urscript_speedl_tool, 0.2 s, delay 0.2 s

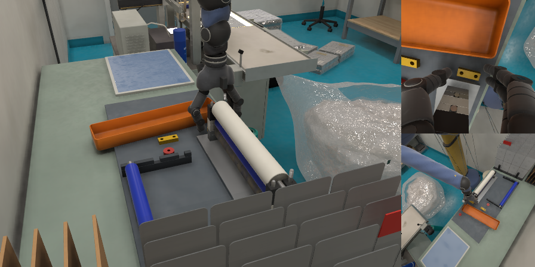R 33 538 902, 0 100 0, 87 0 49, 73, tips 0 -48 177, 15 43 178, -15 52 179. Base. Camera 1442, -1 54 84, 100 2 0

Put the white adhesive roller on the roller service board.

speedl(in_tool([-0.055, -0.014, -0.218, 0.01, -0.01, 0.07]), a=5)
rq_move(144)
set_thumb([0.000, 0.000, 0.000])
set_index([0.000, 0.000, 0.000])
set_middle([0.000, -0.011, -0.001])
set_base([0.000, 0.000, 0.00])
